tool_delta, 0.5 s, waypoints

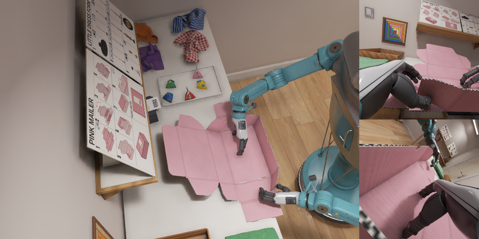R 98 1419 871, -26 96 -7, 17 -2 -99, 96, tips 13 -10 124, 19 101 126, 4 101 126. L 203 1399 629, -49 54 69, 87 25 42, 51, tips 15 -13 124, 21 -80 125, 4 -79 125. Base. Camera 2213, -10 80 59, 99 12 0

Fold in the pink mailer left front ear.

R503497516501501499484t502506502i501496501m500500500 L529475554485497506499t500499500i500500500 B501500500
